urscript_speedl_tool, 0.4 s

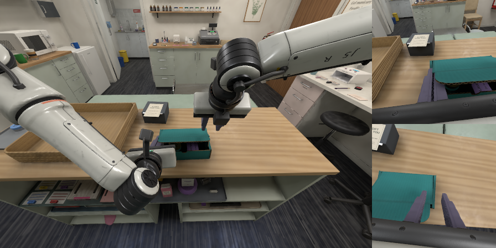R 86 294 321, 2 90 44, 100 -1 -3, 39. L -99 359 321, -4 46 89, 100 -6 7, 2. Base. Head 0 41. Camera 447, 0 66 75, 100 0 0

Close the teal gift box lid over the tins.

speedl(in_tool([0.000, -0.126, 0.059, 0.08, -0.27, -0.15]), a=5) # right
rq_move(178) # right
speedl(in_tool([0.000, 0.000, 0.000, 0.00, 0.00, 0.00]), a=5) # left
rq_move(255) # left
set_base([0.000, 0.000, 0.000])
set_head([0.00, 0.00])
